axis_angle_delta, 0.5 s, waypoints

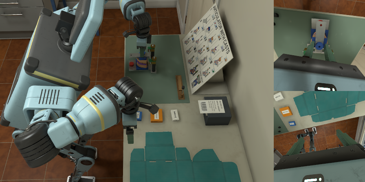R 375 -328 278, 0 0 -100, 0 -100 0, 110. L 439 242 109, 0 1 -100, 14 99 1, 33. Base. Camera 397 -911 1206, 0 63 -78, 100 -2 -1

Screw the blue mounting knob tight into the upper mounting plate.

left position: 0.0 0.0 0.0; rotation: -0.01 0.00 1.00 64.4
base: 0.0 0.0 0.0
